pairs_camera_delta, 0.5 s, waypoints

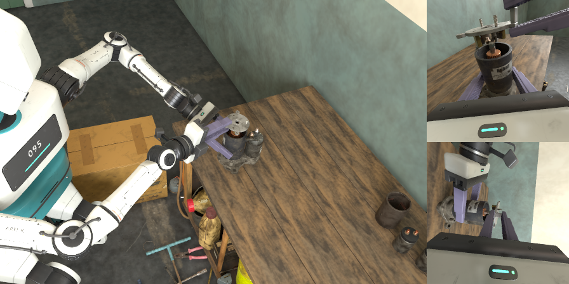R 37 -52 1278, 68 -36 64, 28 -68 -68, 21. L 71 16 1387, 77 64 -1, -52 62 -59, 75. Camera 1141, 5 -67 -74

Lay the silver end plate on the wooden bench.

R: position x=-4 y=-10 z=-9 rotation rx=-1.1 ry=+3.7 rz=-3.4 grip=-11 | L: position x=+1 y=+1 z=+2 rotation rx=+0.1 ry=+0.1 rz=-0.1 grip=-12
